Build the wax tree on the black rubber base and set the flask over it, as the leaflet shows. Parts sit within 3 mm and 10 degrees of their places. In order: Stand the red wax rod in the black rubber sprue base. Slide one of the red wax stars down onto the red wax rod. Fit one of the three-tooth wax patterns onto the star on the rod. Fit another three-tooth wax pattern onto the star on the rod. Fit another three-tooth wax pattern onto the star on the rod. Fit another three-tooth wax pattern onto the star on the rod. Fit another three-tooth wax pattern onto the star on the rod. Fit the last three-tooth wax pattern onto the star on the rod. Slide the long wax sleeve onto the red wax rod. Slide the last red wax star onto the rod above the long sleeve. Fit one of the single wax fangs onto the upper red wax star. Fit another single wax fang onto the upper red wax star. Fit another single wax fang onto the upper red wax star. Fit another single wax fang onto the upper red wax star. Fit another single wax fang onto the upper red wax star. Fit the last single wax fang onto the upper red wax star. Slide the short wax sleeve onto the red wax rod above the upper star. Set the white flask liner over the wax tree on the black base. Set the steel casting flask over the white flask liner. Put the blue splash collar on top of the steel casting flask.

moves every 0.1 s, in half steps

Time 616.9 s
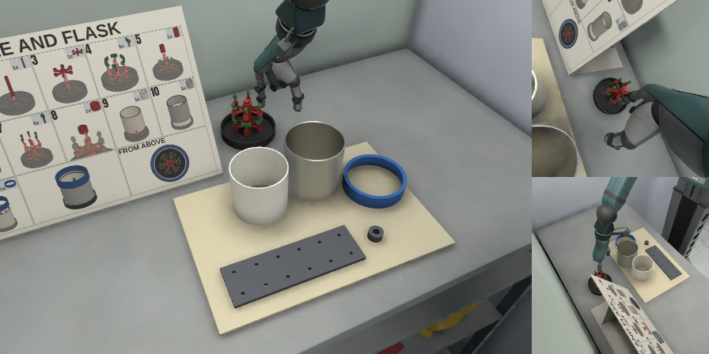C547 R507621411530594486428532562038t515520625i522606624m506541564e555504351

hold
R501498498
hold
R501500498
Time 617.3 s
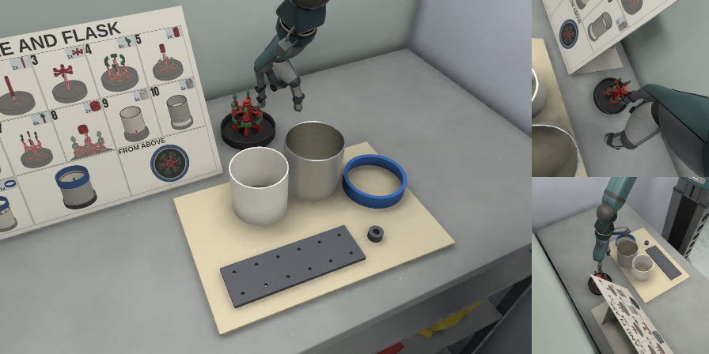C547 R507621411530594486428532562038t515520625i522606624m506541564e555504351

R501500498
R501500498
hold
R501500498
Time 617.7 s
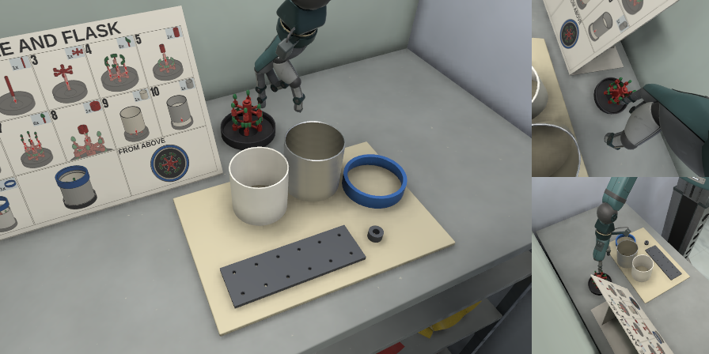C547 R507621411530594485428532562038t515520625i522606624m506541564e555504351

hold
hold
hold
hold
